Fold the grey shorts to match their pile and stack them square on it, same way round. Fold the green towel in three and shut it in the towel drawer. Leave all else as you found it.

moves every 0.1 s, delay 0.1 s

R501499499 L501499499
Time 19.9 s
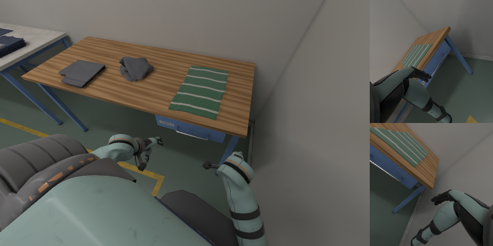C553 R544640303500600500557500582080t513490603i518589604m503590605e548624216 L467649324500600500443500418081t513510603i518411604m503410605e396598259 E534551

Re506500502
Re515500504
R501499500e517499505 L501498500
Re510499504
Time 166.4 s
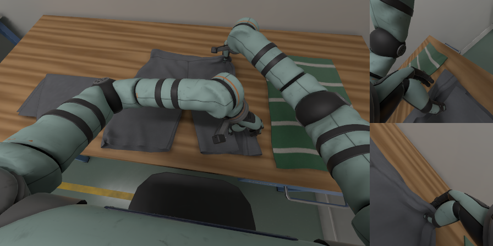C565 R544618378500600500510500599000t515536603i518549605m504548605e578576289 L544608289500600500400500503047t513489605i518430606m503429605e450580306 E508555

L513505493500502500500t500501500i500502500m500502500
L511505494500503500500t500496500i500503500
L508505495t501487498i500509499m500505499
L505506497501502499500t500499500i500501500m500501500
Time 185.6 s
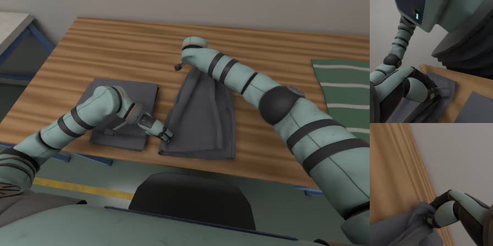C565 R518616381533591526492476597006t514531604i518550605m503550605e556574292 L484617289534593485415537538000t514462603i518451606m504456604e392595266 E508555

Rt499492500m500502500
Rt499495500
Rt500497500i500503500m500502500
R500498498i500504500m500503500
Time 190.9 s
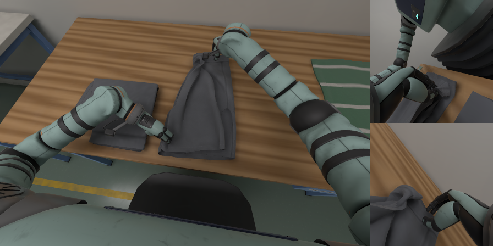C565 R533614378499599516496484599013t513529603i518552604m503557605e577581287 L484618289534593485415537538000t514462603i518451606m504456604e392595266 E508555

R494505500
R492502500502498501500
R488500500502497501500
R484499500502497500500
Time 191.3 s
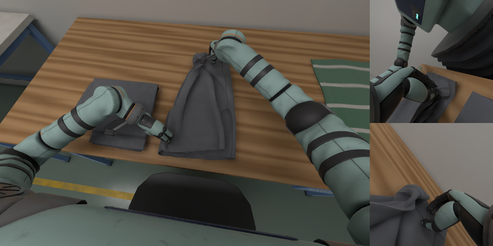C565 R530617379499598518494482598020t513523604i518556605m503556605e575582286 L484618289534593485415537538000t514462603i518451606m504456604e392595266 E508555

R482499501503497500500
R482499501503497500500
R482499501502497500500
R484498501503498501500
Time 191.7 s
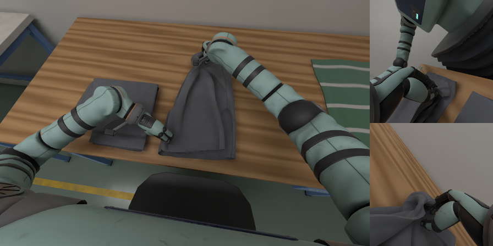C565 R523618380498598521490479597021t512522605i518556605m503556606e570582288 L484618289534593485415537538000t514462603i518451606m504456604e392595266 E508555

R485498500503498501500
R485498500503498501500e491496503
R486499500503498501500
R493499500
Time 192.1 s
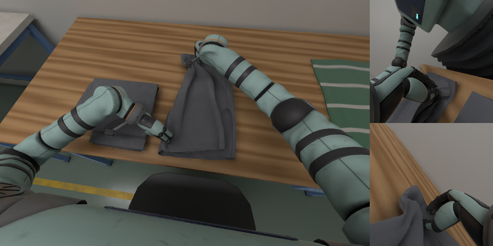C565 R515618381496597525486475596021t512522605i518556605m503556606e565581289 L484618289534593485415537538000t514462603i518451606m504456604e392595266 E508555

hold
hold
hold
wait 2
R494498499501498500500
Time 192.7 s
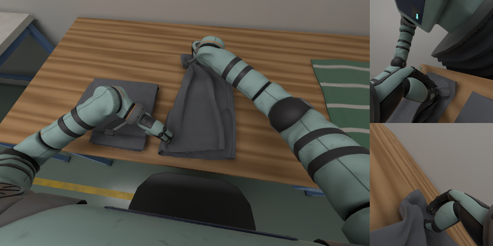C565 R512618381495596527485473595021t512522605i518556605m503556606e564580289 L484618289534593485415537538000t514462603i518451606m504456604e392595266 E508555

R488498500502498500500
R485498500503498501500
R485498500503498501500
R484498500503498501500
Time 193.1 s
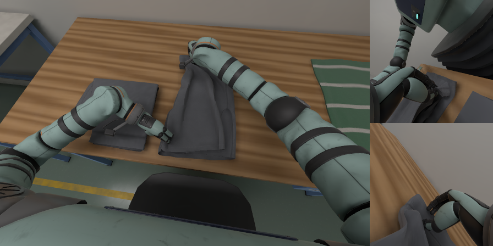C565 R508618382495596528483471594022t512522605i518556605m503556606e561580289 L484618289534593485415537538000t514462603i518451606m504456604e392595266 E508555

R483499500503498501500
R482498500504498501500
R483498500
R486498499503499500500
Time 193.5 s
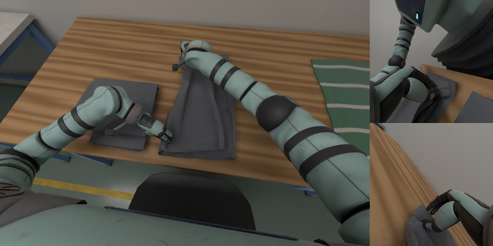C565 R500618383492594533480466592022t512522605i518556605m503556606e555579289 L484618289534593485415537538000t514462603i518451606m504456604e392595266 E508555

R491496498503499501500
R496487496502500501500
R499478494501501500500
R501473493500502500500
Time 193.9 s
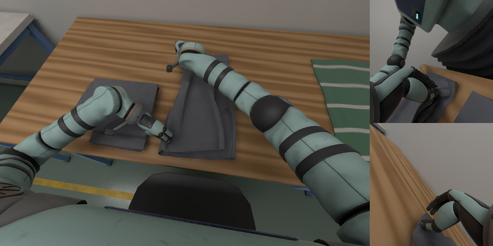C565 R495617383491593536480463591022t512522605i518556605m503556606e553579289 L484618289534593485415537538000t514462603i518451606m504456604e392595266 E508555

R501472493500503500500t500498500i500502500m500502500e505494504
R502478493498504500500m500503500
R505486494495505500500m500502500
R510490493493505499500t500497500i500503500m500503500
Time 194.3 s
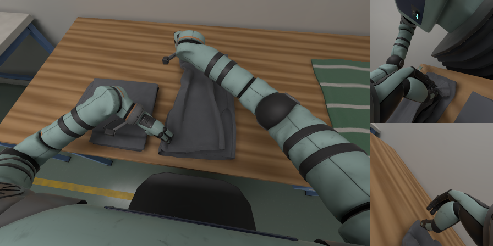C565 R495605380493593536484464592024t512521605i518558605m503558606e555577290 L484618289534593485415537538000t514462603i518451606m504456604e392595266 E508555

R516491492493505499500i500502500
R521492491494506500500t501495500i500505500m500504500
R526492491494506499500t501498500i500502500m500502500
R531493491494505499500t500495500i500505500m500505500
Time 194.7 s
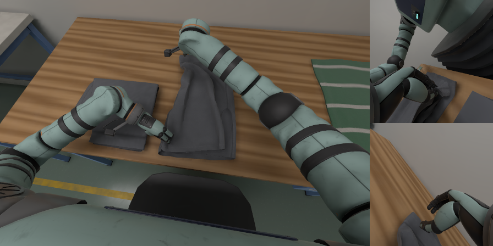C565 R502602377496596527492473596030t512518605i518561605m503561606e558578290 L484618289534593485415537538000t514462603i518451606m504456604e392595266 E508555

R534494490493505500500t500498500i500502500m500502500e522501500
R539496490493506499500t500495500i500505500m500505500e525500499
R543496490493506499500t500498500i500501500m500501500e525503496
R546496489493506499500t500495500i500505500m500505500e526504494
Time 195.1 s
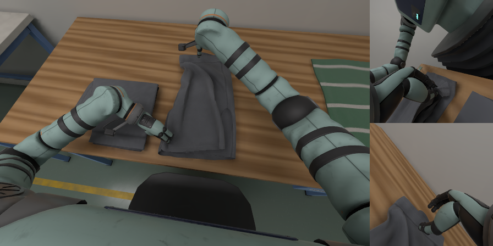C565 R517600372499598517499483598038t513514605i518565605m503565606e567580289 L484617289534593485415537538000t514462603i518451606m504456604e392595266 E508555

R546498489494505499500t500496500
R529498493496503500500
hold
R501499499
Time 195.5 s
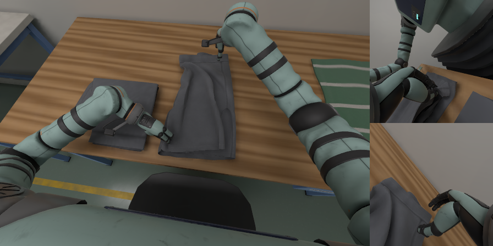C565 R533599368500600509506491599047t512510605i518569605m503569606e577582286 L484617289534593485415537538000t514462603i518451606m504456604e391595266 E508555

hold
R501499500t500499500i500501500m500501500
R506502507499500500500
R510506515498500500500t500499500i500501500
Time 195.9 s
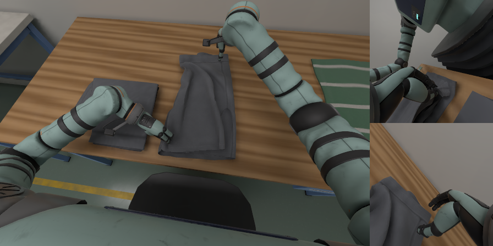C565 R534599368500600509506491599048t512509605i518570605m503570606e577581286 L484617289534593485415537538000t514462603i518451606m504456604e392595266 E508555

R511507517497500500500i500501500
R510508516497500500500t500499500i500501500m500501500
R509508514498500500500
R508508512498500500500t500498500i500501500m500502500
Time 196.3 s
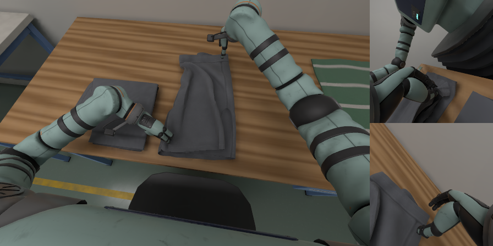C565 R538603376500600504506496600050t512508605i518571605m503570606e575577289 L484617289534593485415537538000t514462603i518451606m504456604e391595266 E508555

R506508509498500500500i500501500
R504509506498500500500
R502508504
R502509502
